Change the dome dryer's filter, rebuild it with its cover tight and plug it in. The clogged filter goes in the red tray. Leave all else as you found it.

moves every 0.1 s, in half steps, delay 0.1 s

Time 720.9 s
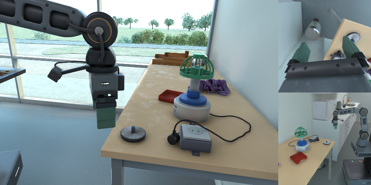C520 R482556356500600500471500596094e399497348

hold
R500496500
R500486500e500486500
R500472500e500472500
R500460500e500460500
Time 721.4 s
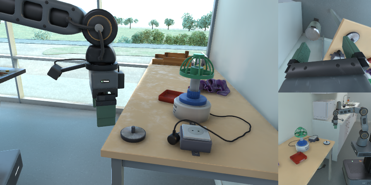C520 R482554356500600500471500596094e399496348

R500452500e500458500
R500448500e500458500
R500454500e500458500
R500458500e500458500
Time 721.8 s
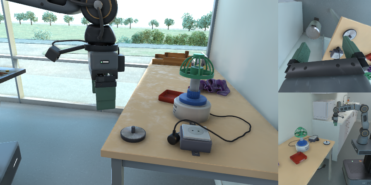C520 R482542356500600500471500596094e399486348

R500460500e500458500
R500458500e500458500
R500458500e500458500
R500460500e500458500
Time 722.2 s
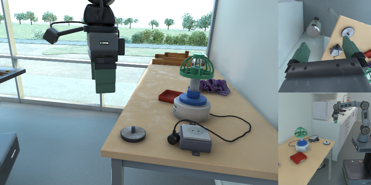C520 R482533356500600500471500596094e399477348

R500458500e500458500
R500460500e500458500
R500460500e500458500
R500460500e500458500
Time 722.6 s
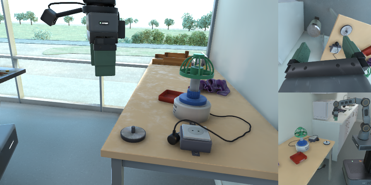C520 R482526356500600500471500596094e399470348

R500462500e500458500
R500470500e500458500
R500482500e500472500
hold
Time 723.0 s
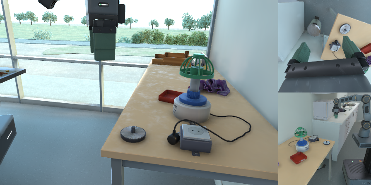C520 R482519356500600500471500596094e399461348

hold
hold
hold
hold
R499498494502498498500
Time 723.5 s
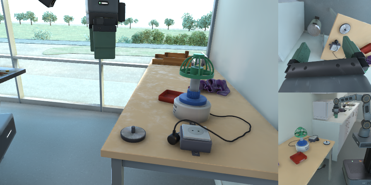C520 R482518356500600500471500596094e399460348

R497498486503494494500
R491496475505488489500
R488496465507482487500
R487494455508478483500
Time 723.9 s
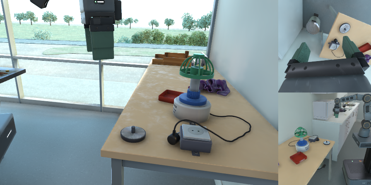C520 R481518351506600504463498593094e394459347

R487494451510474481500
R485492449510474479500
R485492451510474479500
R485494455510476481500
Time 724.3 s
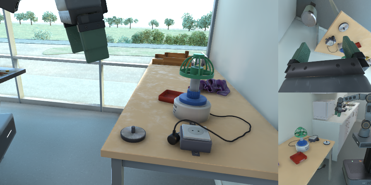C520 R478516341520597514446498584094e385458346

R488496459508480483500
R491496471505486487500
R494496483503490494500
hold
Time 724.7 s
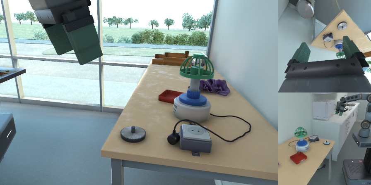C520 R476516335526594521437500578094e382458346

R500500498
R500500500
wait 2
B501500504
B503500512
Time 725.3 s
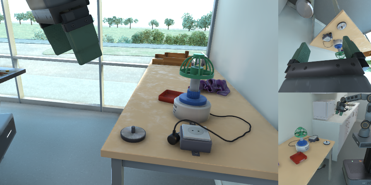C520 R476516334526594522436500577094e382458346

B505500523
B506500532
B508500540
R500500502 B510500548
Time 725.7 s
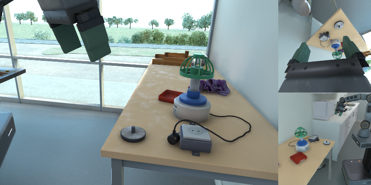C520 R478516344524594524430500572094e384458348

B512501556
B513501562
B514501567
B515501572
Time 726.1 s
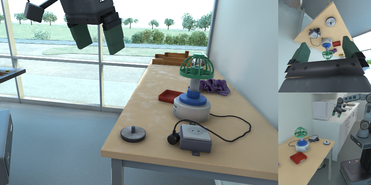C520 R481516366520594528419500558094e388458353

B516501577
B517501581
B517502583
B518502585
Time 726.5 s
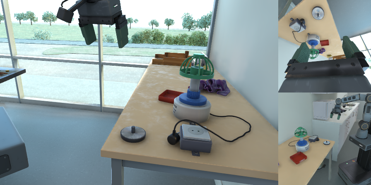C520 R479516394513594532407500538094e391458360

B518502585
B518502583
B517502581
R498500500 B516502579
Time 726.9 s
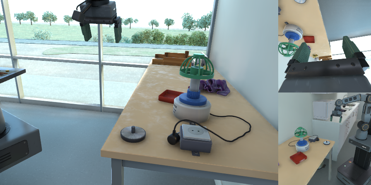C520 R471516420505594534401500517094e393458366

B516502575
B515501570
B514501564
B512501559
